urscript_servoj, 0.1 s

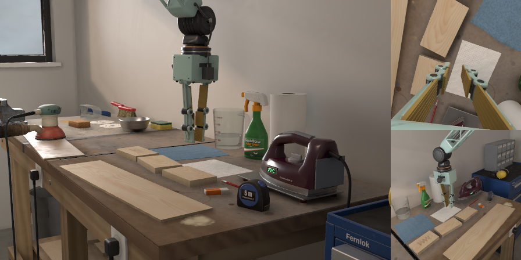R joints -18 45 84 1 51 94, 864 276 110, -2 0 -100, 97 24 -2, 30. Torso joints 162. Camera 114 -993 363, 50 85 -16, 86 -51 0
servoj([-0.3160, 0.7916, 1.4713, 0.0107, 0.8981, 1.6334])
rq_move(212)
set_torso([0.162])

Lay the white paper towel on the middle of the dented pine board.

servoj([-0.2957, 0.8417, 1.4557, 0.0030, 0.8445, 1.7401])
